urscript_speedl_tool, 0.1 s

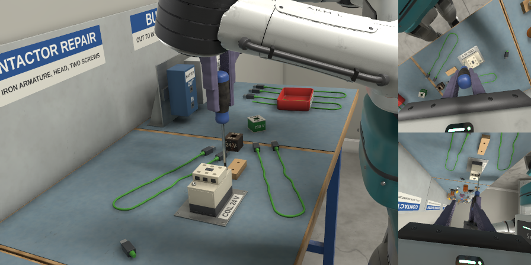R 25 219 904, -40 43 -81, 90 0 -44, 55. L 21 268 757, 0 100 0, -74 0 -67, 29. Base. Camera 478, -3 40 92, 100 7 0

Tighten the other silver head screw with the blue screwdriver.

speedl(in_tool([0.000, 0.000, 0.000, 0.00, 0.00, 0.00]), a=5) # right
rq_move(146) # right
speedl(in_tool([0.002, 0.006, -0.030, 0.01, 0.02, -0.23]), a=5) # left
rq_move(255) # left
set_base([0.000, 0.000, 0.00])
